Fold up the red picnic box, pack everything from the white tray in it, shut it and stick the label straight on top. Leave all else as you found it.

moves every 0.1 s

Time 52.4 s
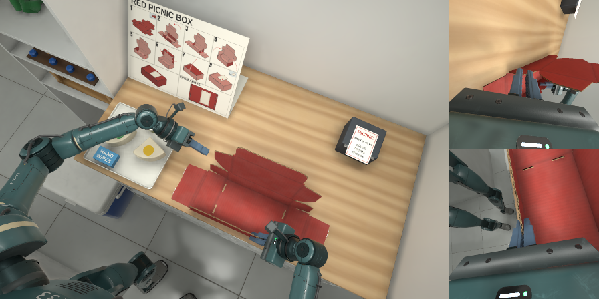C571 R522735263442579522540504592003e528693181 L484727327575560472551421465011e373692311

L512530498488494512491
L525529490492496508500
L533525482
L517514473501499503500e510504497
L495503470504499505500
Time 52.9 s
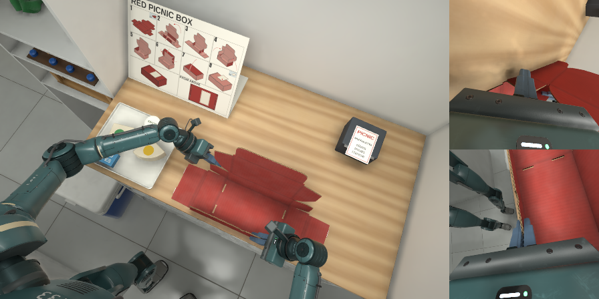C571 R522735263442579522540504592003e528693181 L493739318569566471561425474000e386696309

L488499472509497505500
L494499474514495504500
L502498475516495505500
L508498477516495506500
L514498480515495507500
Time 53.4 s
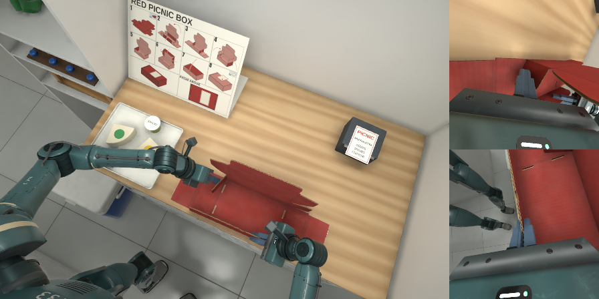C571 R522735263442579521539504592003e528693181 L493738305563578495571440462000e383695310

L518498484515494508500
L523499489514495510500
L527501493512496511500
L530502502509497510500
L530503510506498507500
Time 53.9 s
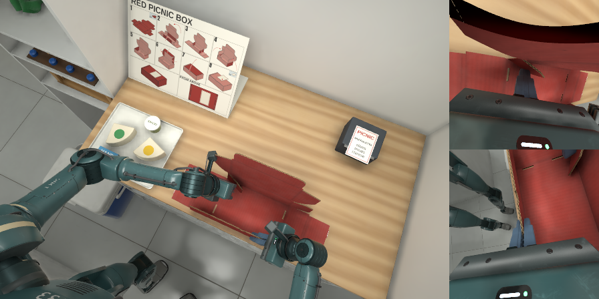C571 R522735263443579522540504591003e528693181 L507738302548586517582463457000e405697306

L519502509503499504500
L507501504
hold
hold
hold
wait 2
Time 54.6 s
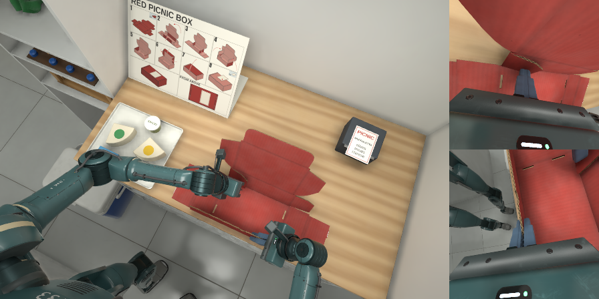C571 R522735263443579522540504591003e528693181 L510738304546587519583465457000e411696305

L499501500
hold
hold
hold
L489481500
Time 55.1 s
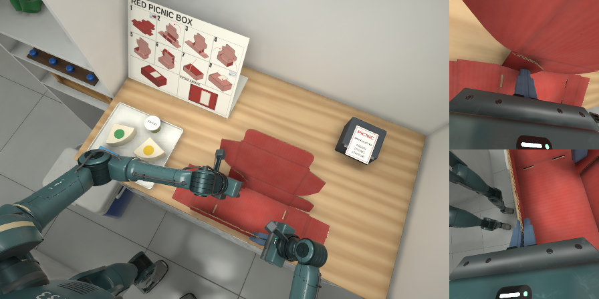C571 R522735263443579522540504591003e528693181 L509738303546587519583465457000e410696305

L479463500
L476458503498500501500e484485517
L479466506495501502500e487484516
L485487504493502503500
L491508499493502503500
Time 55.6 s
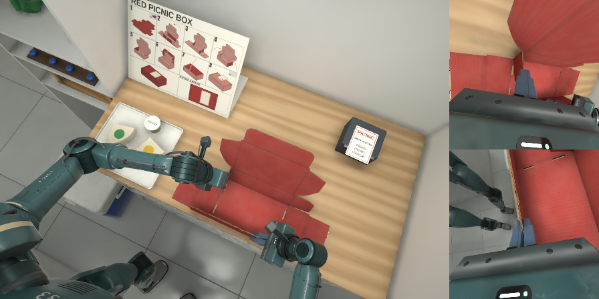C571 R522735263443579522540504591003e528693181 L498723305544589512584464458000e403690311

L494516494
L495512491498500501500
L495510490
L495508489
L490494485
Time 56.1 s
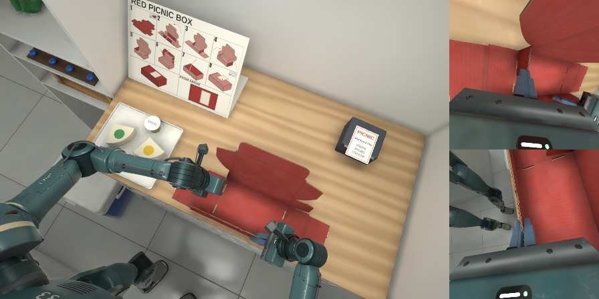C571 R522735263443579522540504591003e528693181 L495728299542590509584464459000e401693310

L484480480498500501500
L477481473495501503500
L473492467492502505500
L470499463490502506500
L470502463489502507500e490505498
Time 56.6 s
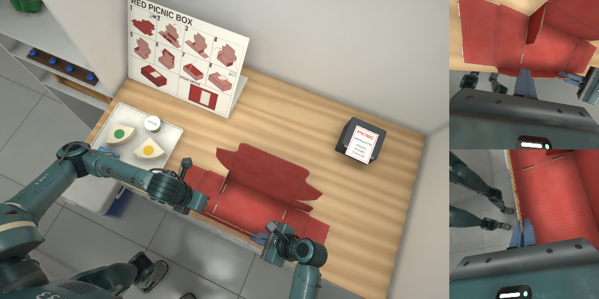C571 R522735263443579522540504591003e528693181 L484722284538593498585465461000e396695310

L474511468490502506500
L479522475492502505500
L488533485
L497538497
L504527514
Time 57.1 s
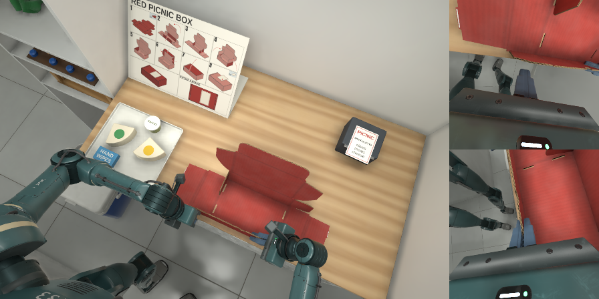C571 R522735263443579522540504591003e528693181 L475734273531594487587466463000e389700306

L509510528
L516500532
L522499528
L529499518
L533499507500500500500
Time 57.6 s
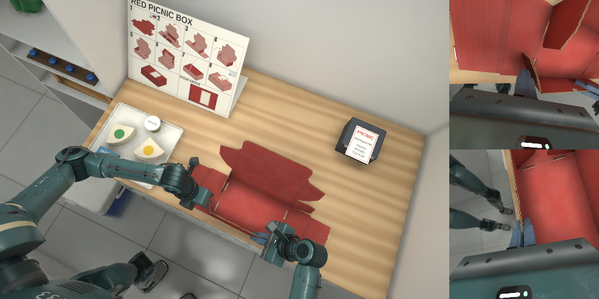C571 R522735264443579524542503591003e528693180 L485737287531594487587467463000e394698308

L535499494
L531500484
L523500474
L514500470e518503490
L507500479
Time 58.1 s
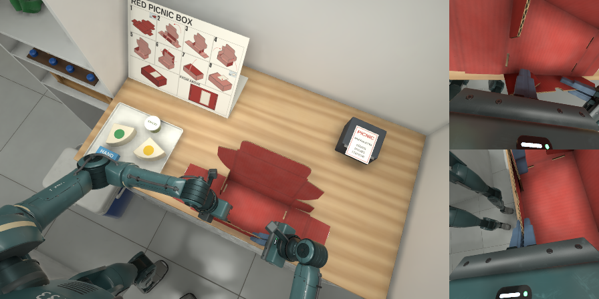C571 R522735263443579522540504592003e528693180 L498737277531594487587467463000e409699303

hold
hold
L499499500
L496489512
L492477524
L488468527
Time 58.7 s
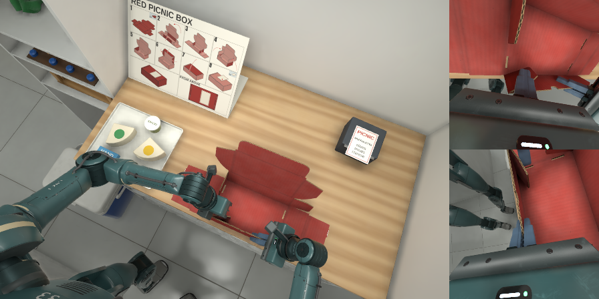C571 R522735263442579521540504592003e528693181 L496732281531594487587466463000e408697305

L487465520
L492477511
L497492504
L500500500
hold
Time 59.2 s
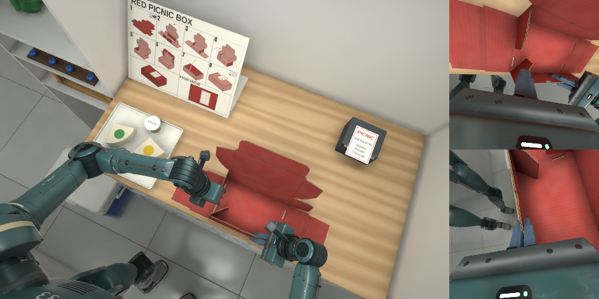C571 R522735263443579521540504592003e528693181 L493722287531594487587466463000e405693309

hold
R498503500503500499500
R498503499506500498500
hold
R499503500502500500500
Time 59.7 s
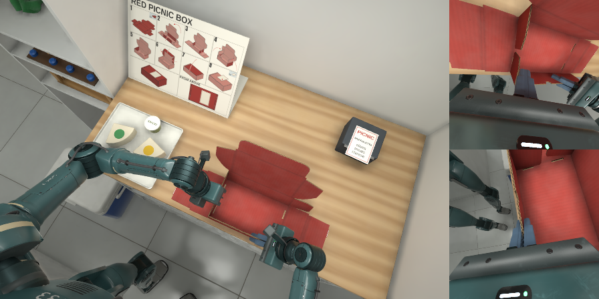C571 R522735263444579526540498592003e528694178 L493722287531594487587466463000e406693309

hold
hold
hold
hold
L501500503501500499500
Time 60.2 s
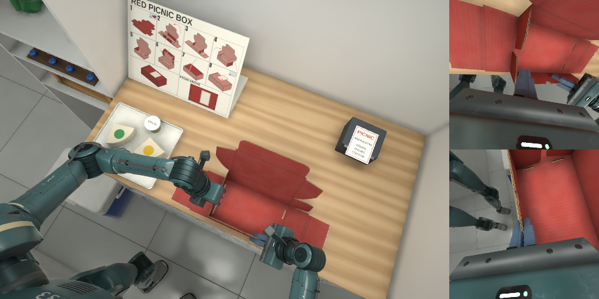C571 R522735263444579526540498592003e528694177 L493722287531594487587466463000e406693309

L505499515505499497500
L509498528510498494500
L510498535512497493500
L510499534512497493500
L507506525509498495500
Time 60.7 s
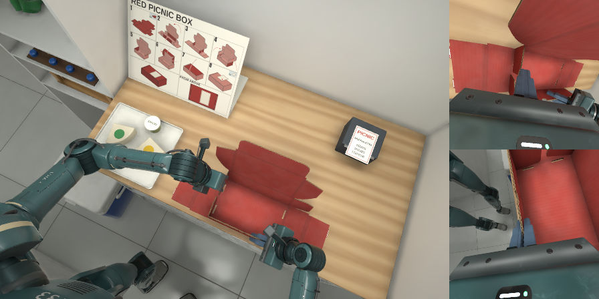C571 R522735263444579526540498592003e528694177 L497722301541591505584464460000e403691311

L504514514506499497500
L500515502503499498500
L497511493
L496509490
L496509490e497502499
